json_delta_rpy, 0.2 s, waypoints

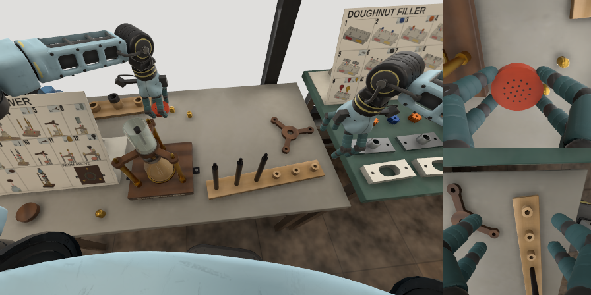R 465 -278 153, 0 0 -100, -98 -20 0, 75, tips 19 -46 131, 19 45 131, -19 46 131, -19 -46 131. L 551 260 130, 1 0 -100, 98 18 1, 40, tips 19 28 131, 19 -28 131, -19 -29 131, -19 29 131. Base. Camera 122 7 618, 52 6 -85, 11 -99 0

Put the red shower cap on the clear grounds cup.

{"right": {"position": {"x": 0.0, "y": 0.1, "z": 0.1}, "rotation": {"roll": 0.0, "pitch": -0.1, "yaw": 0.0}, "thumb": {"thumb_x": -0.3, "thumb_y": -0.2, "thumb_z": 0.0}, "index": {"index_x": 0.0, "index_y": 0.6, "index_z": 0.0}, "middle": {"middle_x": 0.0, "middle_y": -0.2, "middle_z": 0.0}, "ring": {"ring_x": 0.0, "ring_y": 0.4, "ring_z": 0.0}}, "left": {"position": {"x": -19.7, "y": -4.4, "z": 68.4}, "rotation": {"roll": 0.0, "pitch": 0.6, "yaw": 0.0}, "grip": 0.23, "thumb": {"thumb_x": -0.2, "thumb_y": -10.1, "thumb_z": -2.2}, "index": {"index_x": 0.0, "index_y": 15.7, "index_z": -4.4}, "middle": {"middle_x": 0.0, "middle_y": 16.1, "middle_z": -3.7}, "ring": {"ring_x": 0.0, "ring_y": -16.3, "ring_z": -4.4}}, "base": {"forward": -0.1, "left": 0.0, "turn_left": 0.0}}
